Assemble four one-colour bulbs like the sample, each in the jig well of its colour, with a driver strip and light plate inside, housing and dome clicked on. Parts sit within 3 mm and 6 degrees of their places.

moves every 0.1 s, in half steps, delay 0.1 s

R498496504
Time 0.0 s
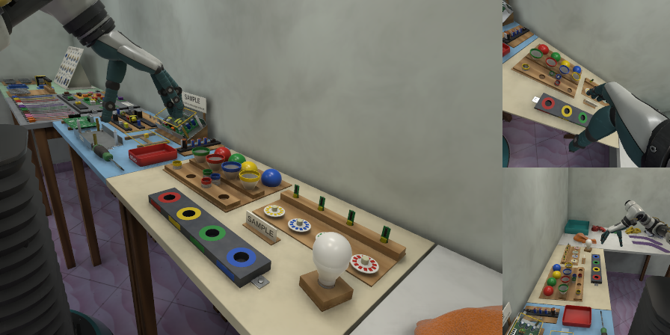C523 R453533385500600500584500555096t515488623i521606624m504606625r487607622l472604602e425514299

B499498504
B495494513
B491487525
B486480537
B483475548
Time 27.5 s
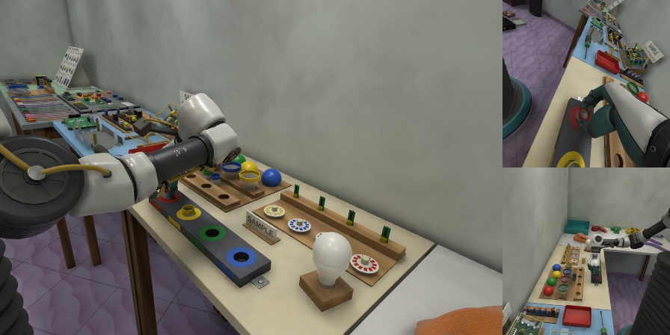C523 R456582408488599495449498586019t515529624i523563626m506563625r490542556l478541551e441540324

R504500500
R504500500
R503500499501500498500
R500500500502498496500
R496500498502498495500
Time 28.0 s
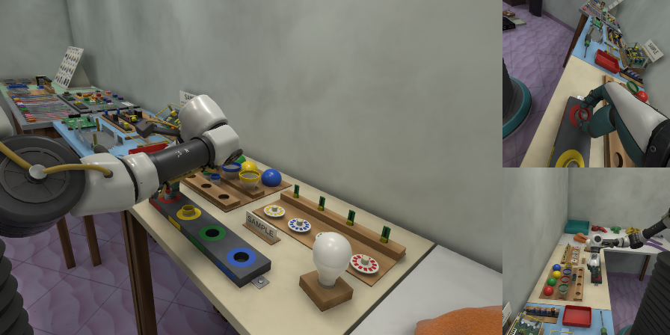C523 R457583409488599495449498586019t515529624i523563626m506563625r490542556l478541551e441540325

R494500499504500495500
R494500499504500495500
R495500498502500495500
hold
hold
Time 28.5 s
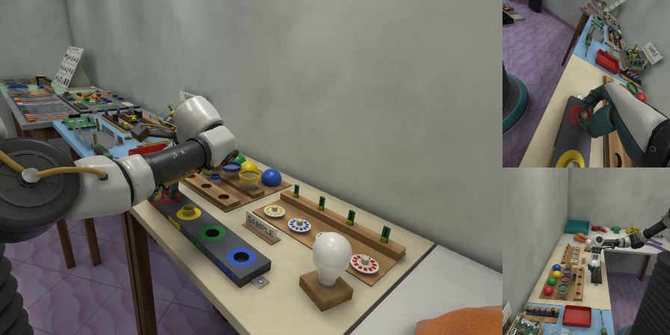C523 R457584408492600497448498586019t515529624i523564626m506563625r490542556l478541551e440540323

R497498501
hold
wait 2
R496498498503500497500
R496500498504500495500
R495502498502500495500
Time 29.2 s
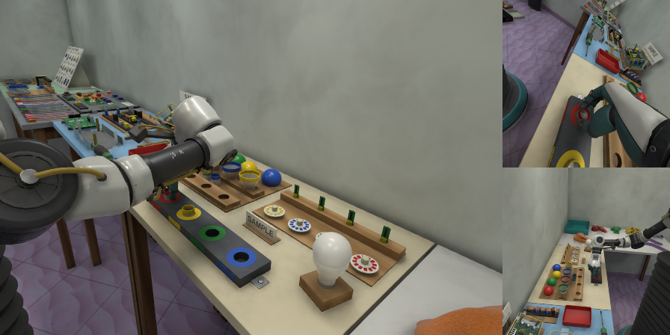C523 R457584408493600498448498586019t515529624i523564626m506563625r490542556l478541551e440540322

R496500498502500495500
R496500498
hold
hold
Rt500504499i500497499m500498499
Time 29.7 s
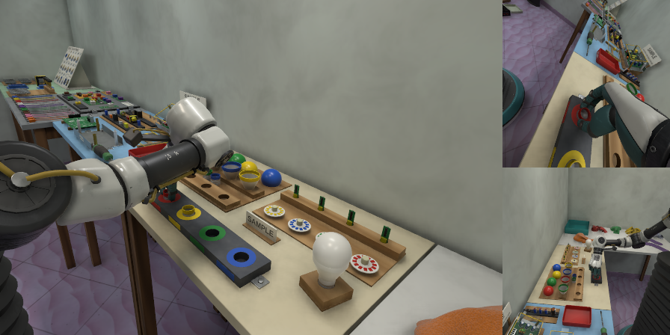C523 R456585408497600500448498586019t515529624i523564626m506563625r490542556l478541551e440540320

R498496499t501500500i500499500m500499500
R498494499t500498500i500502500m500502500
R497488501t500496500i500505500m500504500
R497478501t500490500i500511500m500511500r500499502l500499502
R497470501t500492500r501497503
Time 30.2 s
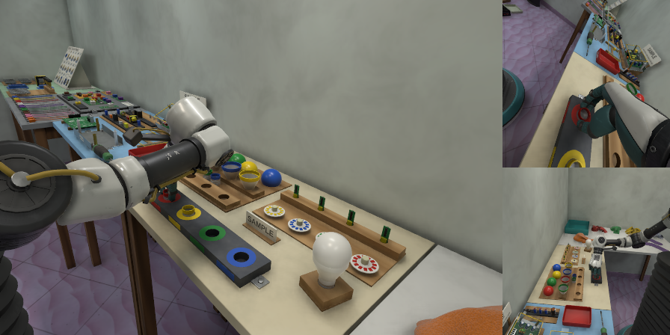C523 R456584408497600500448499586024t515526625i524566626m506566625r490542556l478541551e440540320

R498466499t500496500i500505500m500506500r500499506l500499505
R497468501m500501500r500500504l501499503
R497478501r500500503
Rr500500502l500500502
R498496499r500500502l500500502
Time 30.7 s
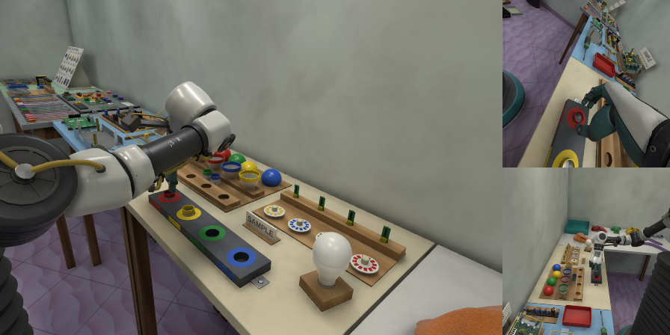C523 R456578408497600500448498586040t515519625i524575626m506575625r490540562l479539556e442538319

Rr500500502
Rr500500502l501500502
Rt501499500i500501500m500499500
Rt500493501i498509501m499490495l500500501
Rt500482501i495520501m499478480
Rt500474499i495525499m500472461
Rt501477497i494520496m501482458r500500501
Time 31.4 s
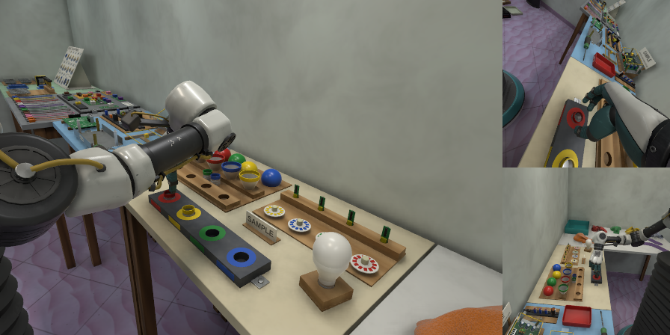C523 R456577408497600500448498586044t515515625i523581627m506567622r490540565l479539559e442538319

Rm501494474
Rt500494499m501499489
Rm500500496
Rt500499500
Rm500500499
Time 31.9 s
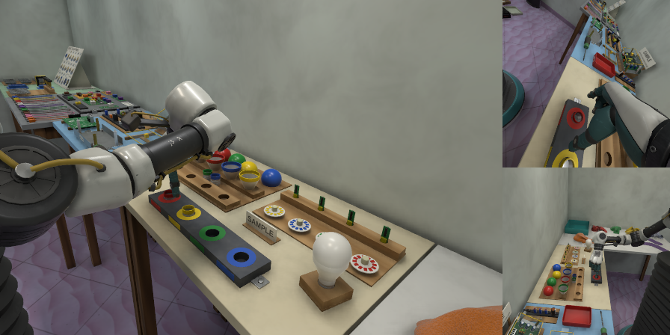C523 R456577408497600500448498586069t515488623i516601625m506544576r490540566l478539559e442538319

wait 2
R498494504503500499500
R500490509509500500500
R502484516515500500500
R505476524522502501500
R509468530529502499500
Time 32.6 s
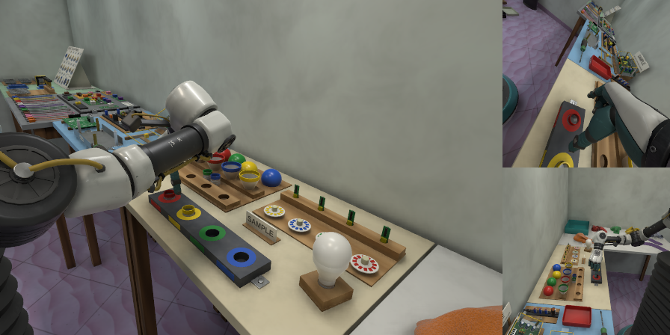C523 R457576410497600507448492585070t515488623i516601625m506544574r490540566l478539559e442538319

R513462536534504497500
R518454538538508497500
R524446539543512497500
R535438539545514496500
R548432536546520494500
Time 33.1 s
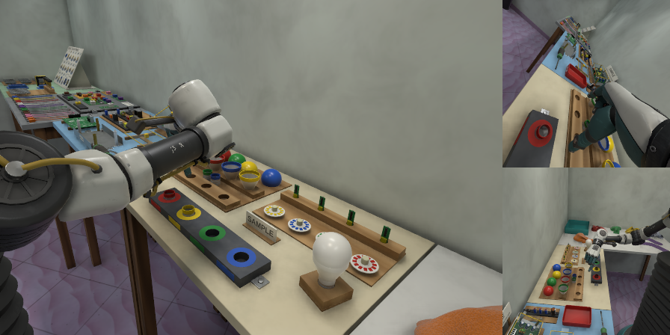C523 R462565421500593538453467582070t515488623i516601625m506544574r490540566l478539559e443537316

R558430532546526494500
R571430522544532493500
R584432513540538493500
R598438501535544494500
R605448489529548493500
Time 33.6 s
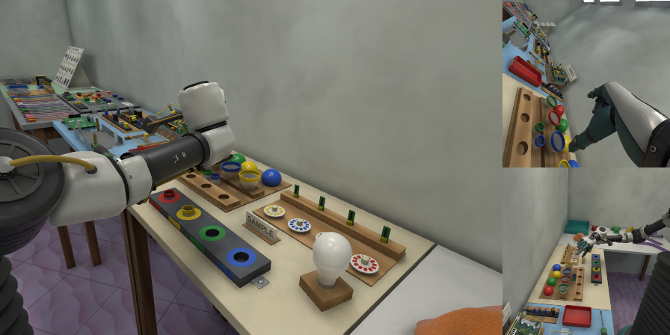C523 R480548428518573566471440574070t515488623i516601625m506544574r490540566l478539559e444535311

R613458475524552495500
R613472462514554497500
R613488451507556499500
R609502441502556501500
R599516432496554505500
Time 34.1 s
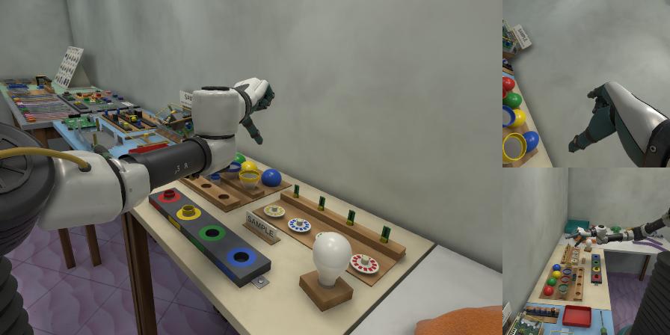C523 R510540419549562561502430571070t515488623i516601625m506544574r490540566l478539559e445532307

R588528429488550508500
R576534426483546508500
R562540429483542510500
R549542432480538511500
R539542436480532511500
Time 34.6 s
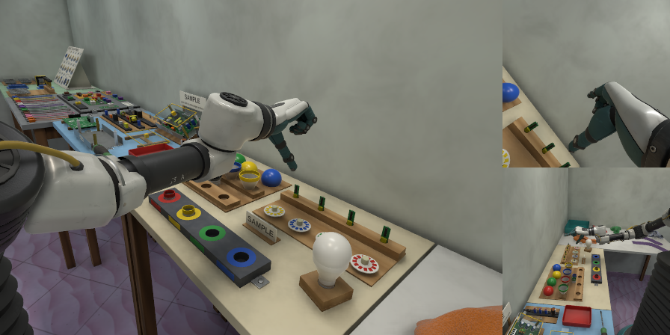C523 R530549399562571532535438571070t515488623i516601625m506544574r490540566l478539559e445529303

R527538442482526512500
R517532451484520511500
R510524463487514510500
R505516474491510507500
R502506486494506504500
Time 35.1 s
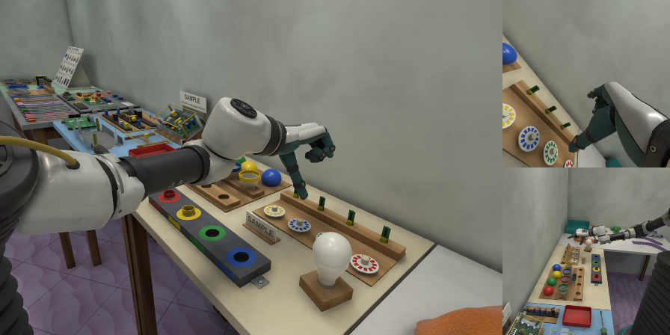C523 R536558386559580510553452570070t515488623i516601625m506544574r490540566l478539559e446528301

hold
hold
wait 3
R498496504
hold
hold
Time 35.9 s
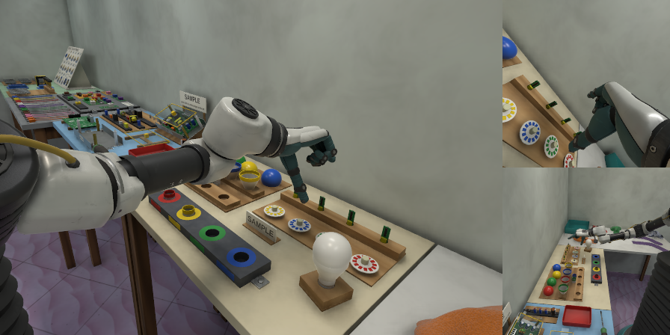C523 R536559385558581508554454570070t515488623i516601625m506544574r490540566l478539559e446528301

hold
hold
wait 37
R502494505497502503500t500514501i500491500
R506494511495504507500t500516501i500489500
R511502524492508514500t500514501i500489500
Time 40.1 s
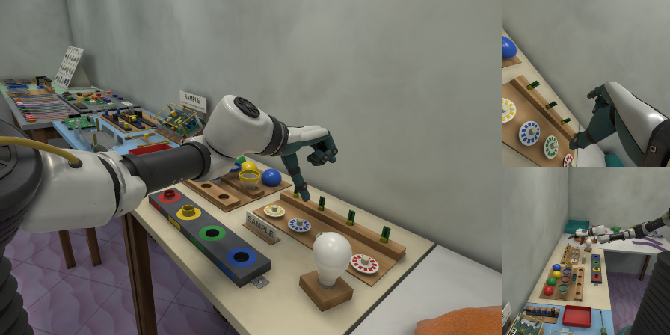C523 R537559385557582506556456570059t515496624i516596626m506544574r490540566l478539559e446528302

R516514533487510520500t500512500i500490500
R518524543484510526500t499513500i499488500
R519528546484510528500t500512500i500489500
R519530546485512530500t500511500i500489500
R518530543485512530500t500509500i500488500
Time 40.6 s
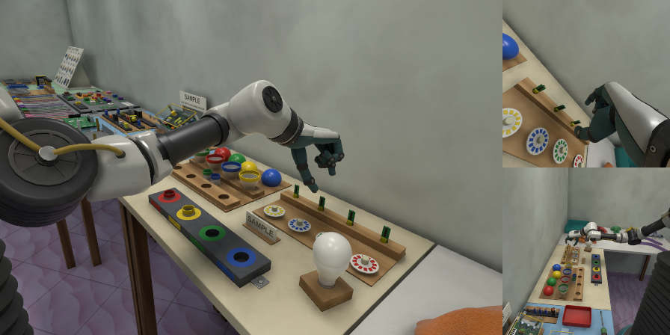C523 R541565394540591493568476569030t515516625i515578626m506544574r490540566l478539559e446535324

R518532538485512529500t500509500i500489500
R514530532489510526500t500508500i500494500
R509524524491508520500t500504500i500497500
R503516512494504513500t500501499i500497499
R498508504t500501500i500499500
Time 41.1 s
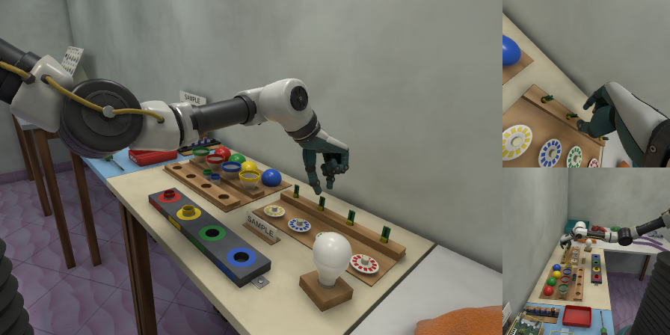C523 R545573402517597481577499564013t515527625i515566626m506544574r490540566l478539559e449528353

R498502499
R497498497
hold
hold
hold
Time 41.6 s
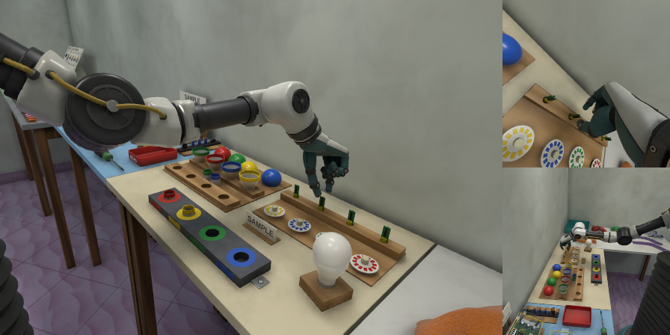C523 R545575402516597480577500564012t515528625i516566626m506544574r490540566l478539559e449526355

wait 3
R497494497
hold
hold
R496496498
hold
R496498498t500506500i500493500
R496506498500496500500
R495516496500494500500t500506500i501493500
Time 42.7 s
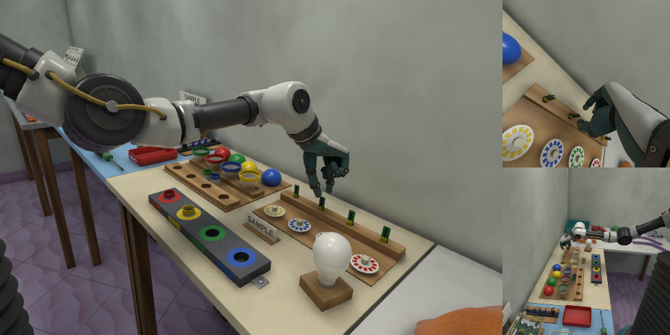C523 R545575401516597480577500564009t515529625i515564626m506544574r490540566l478539559e449526355

R495518496500494500500t500505500i501493500
R496514498t500505500i501493500
Rt500505500i501493499
R496500498t500504499r500500499
Rt501505498i501495498m500500498r500500498l501500498
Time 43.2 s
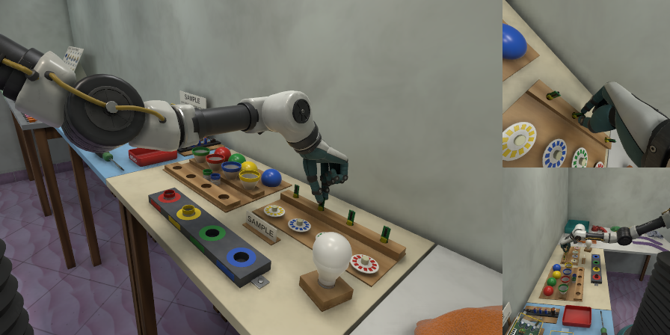C523 R545579401517597481575500566000t515536625i516555627m506544574r490540566l478539559e449527355

Rm500500497r500500497
R496490498t501505498i500496498m500500497l500501498
R496482498m500500497r500501498l500501498
R496468498
R490462498
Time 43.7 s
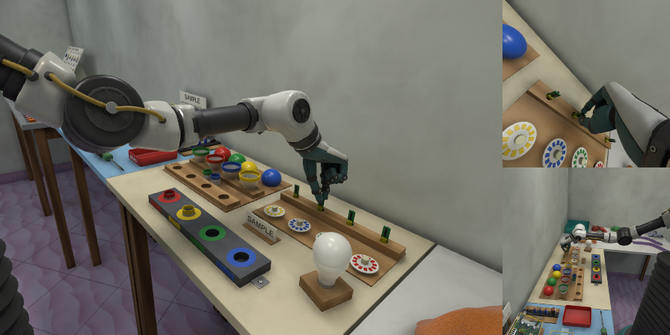C523 R545578401517597481575500566000t515536624i516555626m506544570r490540563l479540557e449527355

R466462494
R434470491500502500500
R405476487
R389480484501502498500
R381486483
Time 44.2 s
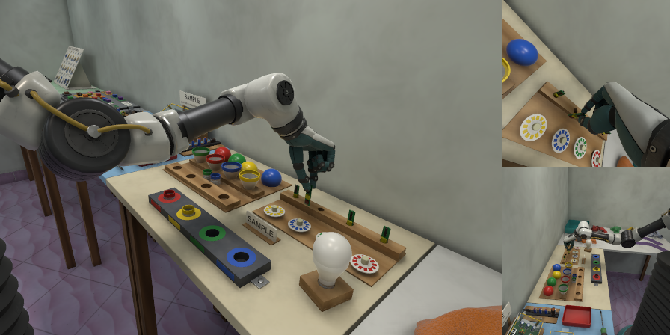C523 R534571400517597481575500566000t515536624i516555626m506544569r490541562l479540556e446535343

R379488482
R378488484502502501500
R378488484
R378490484
R378490484500502500500
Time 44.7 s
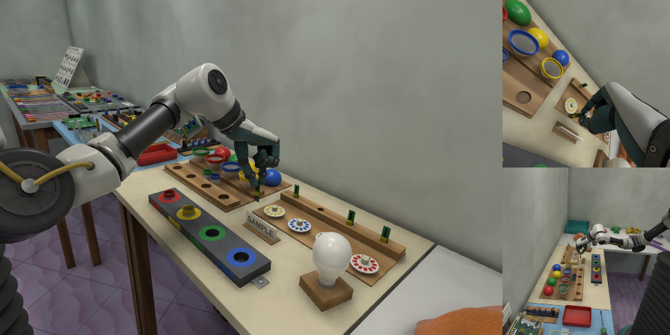C523 R505568396519596482576498565000t515536624i516555626m506544569r490541562l479540556e435545325

R382490486
R388492486
R403496488
R419500491500502500500
R448508495
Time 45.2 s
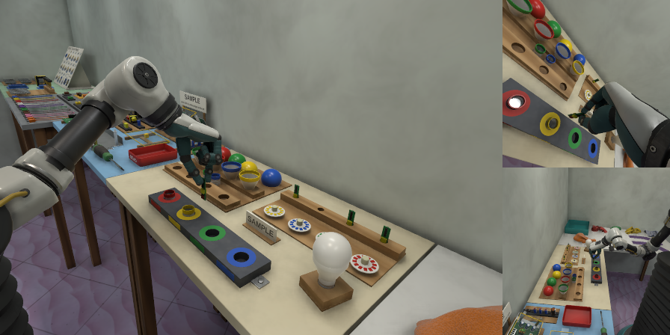C523 R477566392519596482576497564000t515536624i516555626m506544569r490541562l479540556e415555322

R470516498
R489514500
R497508501
hold
hold
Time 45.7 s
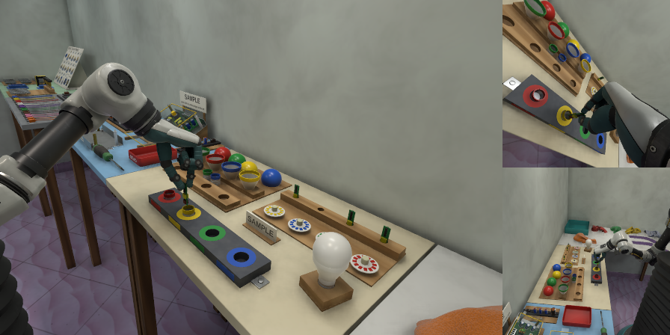C523 R470569391519596482577497564000t515536624i516555626m506544569r490541562l479540556e406558323

hold
hold
hold
R498498504
R498500505
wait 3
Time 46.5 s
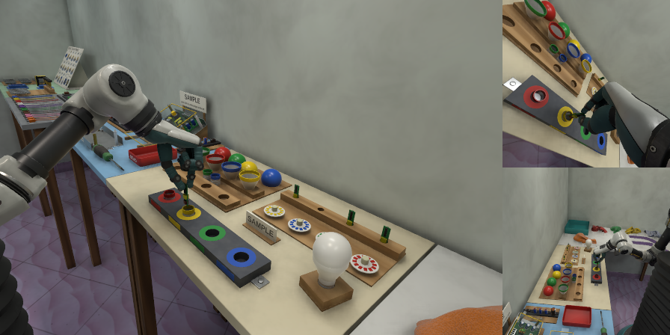C523 R470570392519597482577497564000t515536624i516555626m506544569r490541562l479540556e405558324

R500502500500498500500
R502508501501496498500
R502516501
R499522502
R497526501
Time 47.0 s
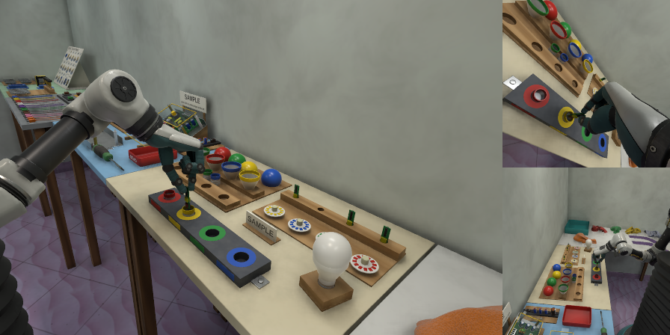C523 R471572392520596483576496565000t515536624i516555626m506544569r490541562l479540556e405558322

R497524501
R497518501
R499512502
R499506502
hold
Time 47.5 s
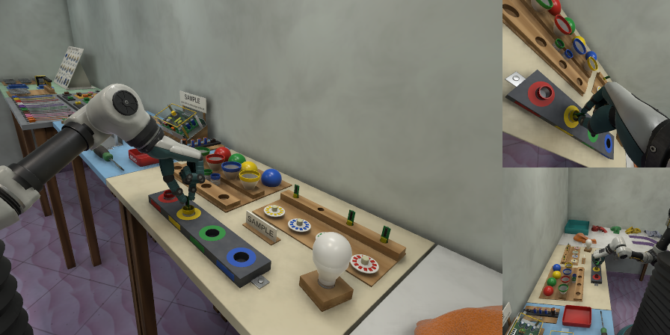C523 R471578392520596483576496565000t515536624i516555626m506544569r490541562l479540556e403558321

R497500501
hold
hold
hold
Rt501502499i501498499
Rt499500500i500499500
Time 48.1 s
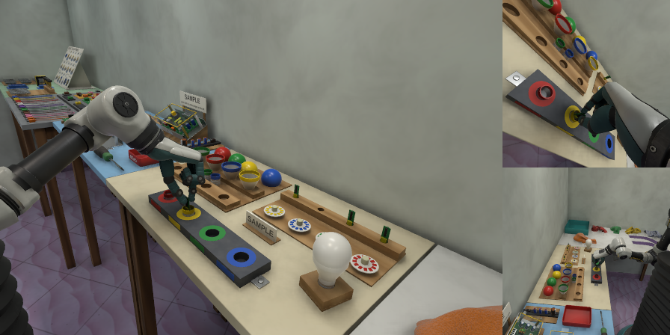C523 R471578392520596483576496565000t515536624i516555626m506544569r490541562l479540556e403558321

Rt500498500i500502500
Rt500496500i499504500
Rt501494500i499508499m500500501r500500501l500500501
Rt500497500i499506500m500500502r500500502l500500502
Rm500500502
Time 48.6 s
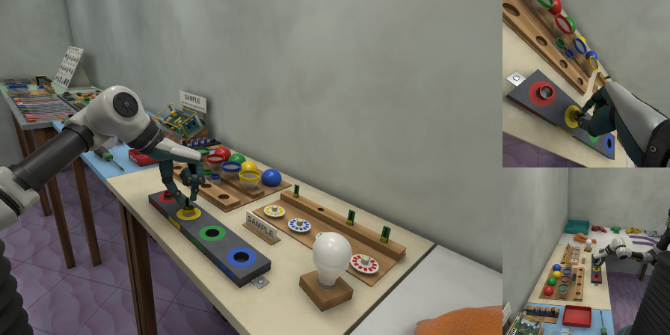C523 R471578392520596483576496565007t515531624i516561625m506544570r490541563l479540556e403558321

Rt500501500m500500502r500500502l500500502
R498494499m500500502
R498490499i500499500m500500502l500499501
R497484501m500500502r500500501
R496478500
R494476499
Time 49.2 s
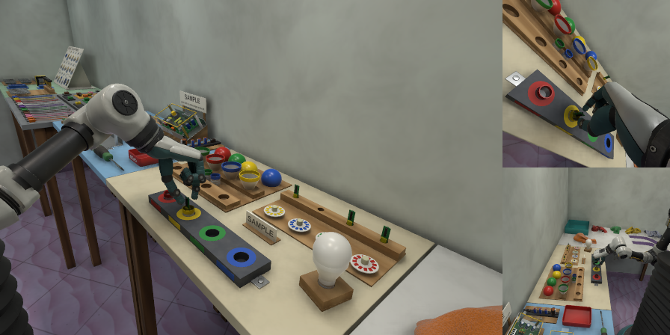C523 R471577392520596483576496565007t515531624i515562626m506544574r490541565l478539559e403558321

R495478498
R496484498
hold
hold
hold
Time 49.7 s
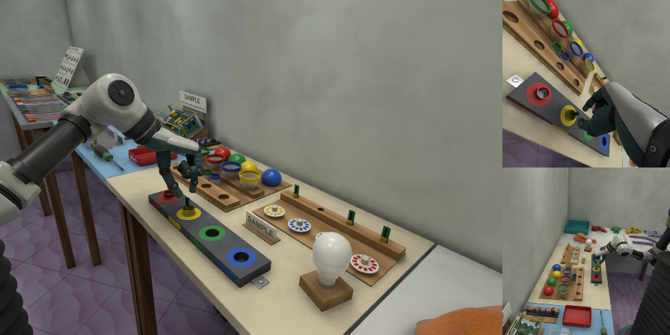C523 R470573391520596483576496565007t515531624i515562626m507544574r490541566l478539559e404558321

R505492504502500501500t500497500i500503500
R514486508
R531486514503498503500
R547490518506498507500
R564492524508498508500
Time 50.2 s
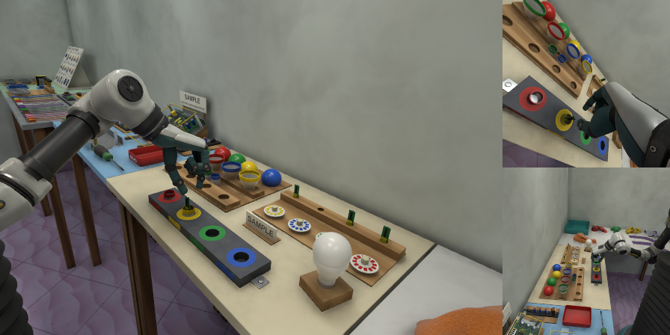C523 R474571393518597484575496566011t515528624i515565626m506544574r490541566l478539559e409557321

R577494529509498510500
R590496535510498511500
R597496538510498511500
R599498539510498511500
R601498540512498512500
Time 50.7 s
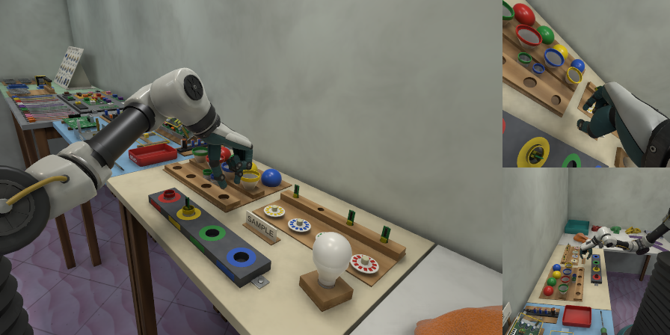C523 R495571401509599492575498567011t515528624i515565626m506544574r490541566l478539559e430548323

R601498538512498512500
R600498537513498510500
R596500535511498509500
R588502534511498509500
R574502530509498508500
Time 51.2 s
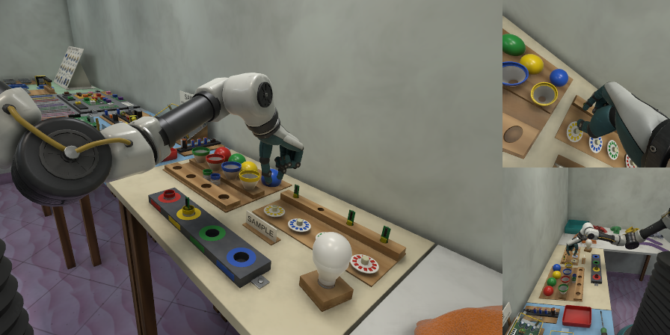C523 R520572410499600502574500568011t515528624i515565626m506544574r490541566l478539559e444538337

R559504526507498505500
R537508516504498502500
R518510510504500502500
R505508502502500501500
R500502500
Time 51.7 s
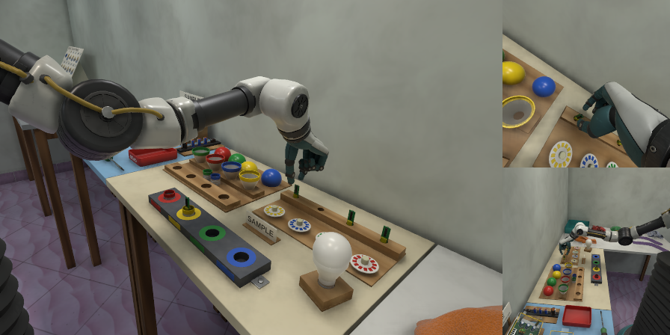C523 R532574415494600507573500568011t515528624i515565626m506544574r490541566l478539559e449528351

hold
hold
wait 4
R495496498
hold
hold
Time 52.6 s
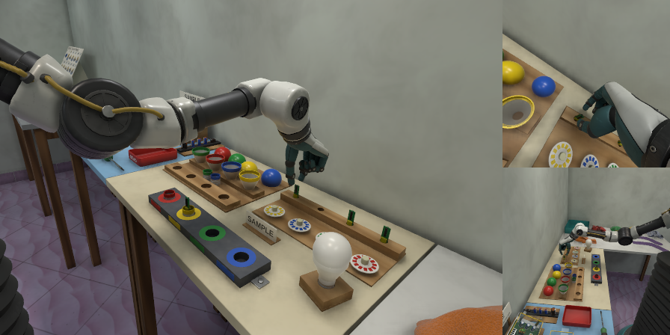C523 R532575415494600506573500568011t515528624i515565626m506544574r490541566l478539559e449528352

hold
R501504498500502500500t500506500i500493500
R501512498500506500500
R500516500t500506500i501493500
R498512499t500505500i501493500
Rt500505500i501493500
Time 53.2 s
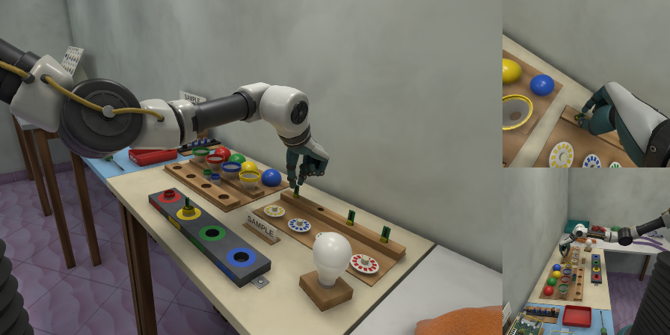C523 R532578415494600506575500566002t515534624i516558626m506544574r490541566l478539559e449528353

Rt500505500
Rt500504499i501494498m500500499r500500499
Rm500500497r500500498l501500498
R496492498r500500497
R496484500m500500497r500500497l500501498
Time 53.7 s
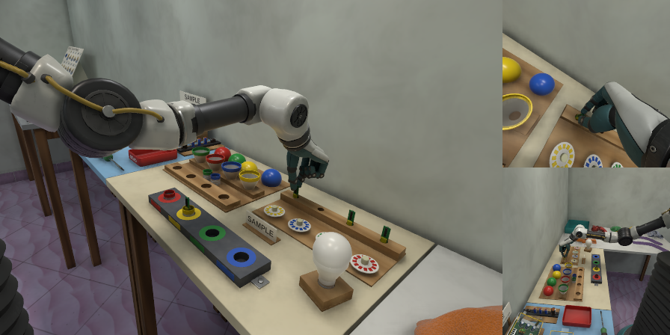C523 R532578415494600507575500566000t515536625i516555626m506544574r490541565l478539559e449528353

R496472498
R492464499
R473464497
R448470495
R421476492501502498500
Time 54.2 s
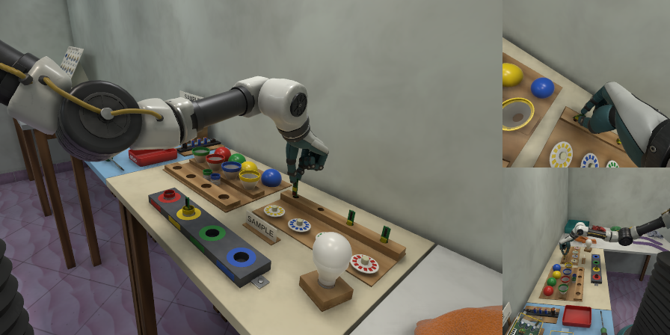C523 R531573415494600507575500566000t515535625i516555626m507544570r490541562l478540556e449529350

R404480489
R393486490
R390488491
R388490492500502500500
R388490491
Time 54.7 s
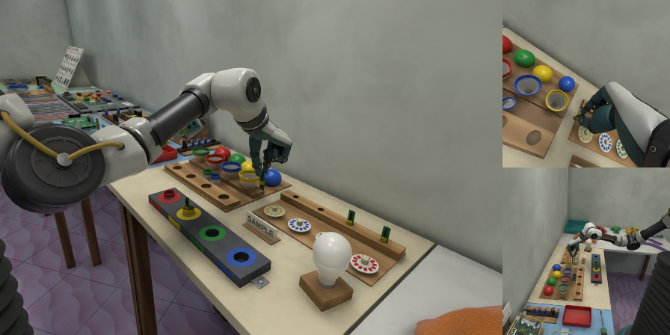C523 R508569413495600507575499566000t515535625i516555626m507544570r490541562l478540556e441540334

R388490491
R388490491502502501500t501504498m500500499l501500499
R388490491
R388490491
R394492493
